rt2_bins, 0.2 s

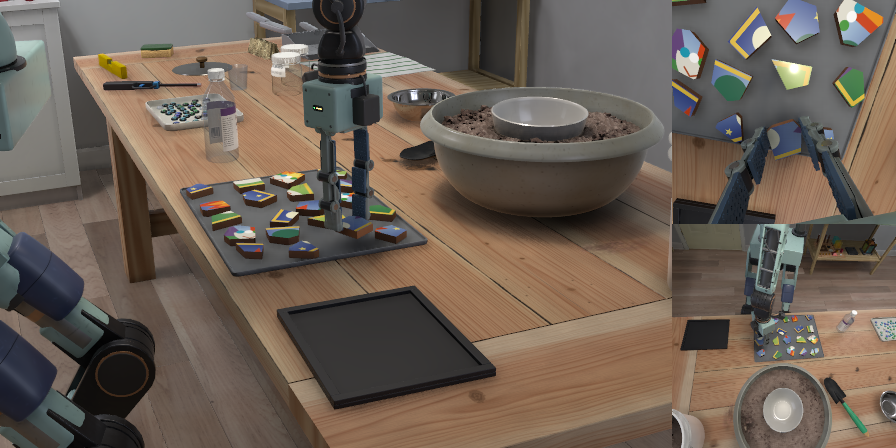R 498 35 52, 1 0 -100, 77 64 0, 42. Base. Camera 359 -1178 510, 9 93 -37, 99 -11 -3

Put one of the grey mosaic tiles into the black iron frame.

0 128 117 135 128 128 160 185 128 128 128
